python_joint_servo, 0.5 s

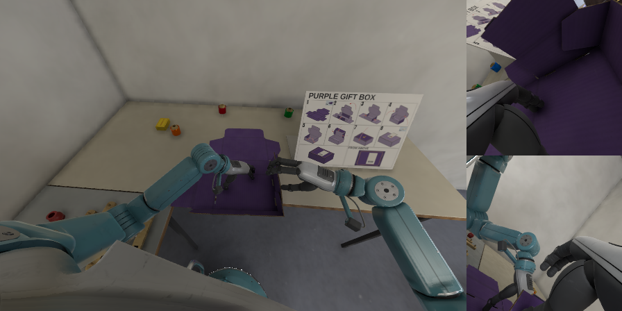R joints 26 31 -26 110 104 -56 -61, 413 -32 947, 7 71 -70, 7 69 72, 62, tips 15 9 125, 21 86 125, 4 85 125. L joints 24 21 -31 109 34 -73 -10, 460 94 795, 2 -1 -100, -68 73 -2, 96, tips 16 10 122, 21 -106 124, 4 -108 125. Torso joints 284. Base. Head 17 50. Camera 150 23 1335, 61 19 -77, 30 -96 0
right.servo_j([0.450, 0.535, -0.460, 1.923, 1.809, -0.977, -1.058])
right.gripper.move(0.062)
right.move_thumb(0.015, 0.009, 0.125)
right.move_index(0.021, 0.086, 0.125)
right.move_middle(0.004, 0.085, 0.125)
left.servo_j([0.421, 0.369, -0.535, 1.909, 0.589, -1.269, -0.168])
left.gripper.move(0.096)
left.move_thumb(0.016, 0.010, 0.122)
left.move_index(0.021, -0.106, 0.124)
left.move_middle(0.004, -0.108, 0.125)
torso.move(0.284)
base.move(0.000, 0.000, 0.000)
head.move(0.300, 0.873)

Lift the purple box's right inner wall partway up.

right.servo_j([0.710, 0.592, -0.575, 2.048, 1.563, -1.023, -0.590])
right.gripper.move(0.096)
right.move_thumb(0.017, -0.020, 0.120)
right.move_index(0.021, 0.105, 0.124)
right.move_middle(0.004, 0.106, 0.125)
left.servo_j([0.409, 0.398, -0.517, 1.932, 0.617, -1.279, -0.172])
left.gripper.move(0.095)
left.move_thumb(0.015, 0.008, 0.122)
left.move_index(0.021, -0.105, 0.124)
left.move_middle(0.007, -0.099, 0.127)
